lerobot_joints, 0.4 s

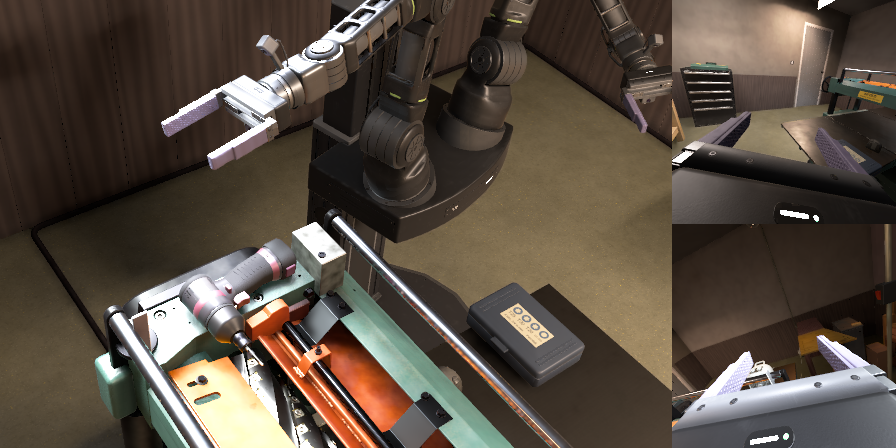R joints 87 -38 4 112 101 -14 88, 57 -731 412, -13 -98 -12, -98 15 -13, 110. L joints -15 -8 -60 135 75 66 29, 456 276 127, 76 -63 -13, -65 -75 -15, 110. Torso joints 580. Camera 858 -1438 1269, -43 58 -69, 76 64 7
{"right_j1.pos": 87.4, "right_j2.pos": -37.7, "right_j3.pos": 4.0, "right_j4.pos": 111.9, "right_j5.pos": 101.2, "right_j6.pos": -14.1, "right_j7.pos": 87.9, "right_grip.pos": 100, "left_j1.pos": -14.7, "left_j2.pos": -7.8, "left_j3.pos": -59.8, "left_j4.pos": 134.8, "left_j5.pos": 74.7, "left_j6.pos": 65.8, "left_j7.pos": 28.6, "left_grip.pos": 100, "t1.pos": 579.8}

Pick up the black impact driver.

{"right_j1.pos": 79.4, "right_j2.pos": -25.3, "right_j3.pos": 9.2, "right_j4.pos": 100.7, "right_j5.pos": 128.1, "right_j6.pos": -40.5, "right_j7.pos": 63.4, "right_grip.pos": 100, "left_j1.pos": -14.7, "left_j2.pos": -7.9, "left_j3.pos": -59.7, "left_j4.pos": 134.9, "left_j5.pos": 74.7, "left_j6.pos": 65.6, "left_j7.pos": 28.7, "left_grip.pos": 100, "t1.pos": 579.8}
